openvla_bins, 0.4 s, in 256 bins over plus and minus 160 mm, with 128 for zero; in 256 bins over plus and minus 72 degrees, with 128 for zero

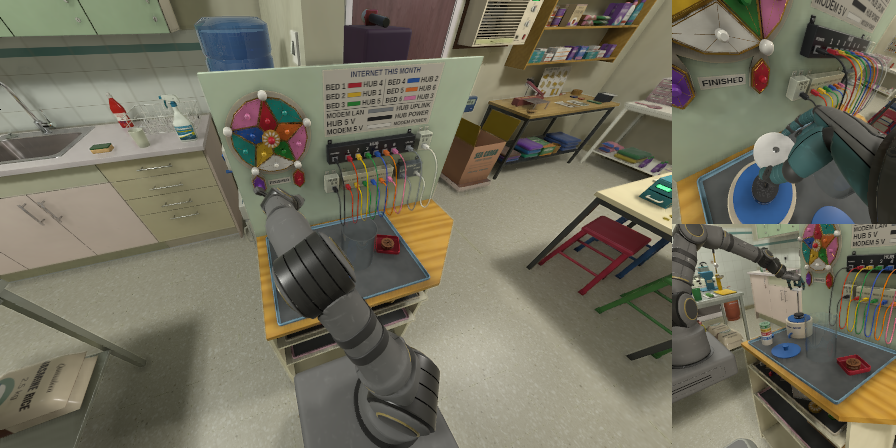R -159 -47 773, -40 36 84, 67 -52 54, 36, tips 13 6 104, 13 70 105, 6 38 53. Base. Head -18 44. Camera 765, 0 -72 -69

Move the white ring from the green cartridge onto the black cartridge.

128 148 147 128 128 128 63 128 128 128 128 128 128 128 128 128 128 128 128 128 128
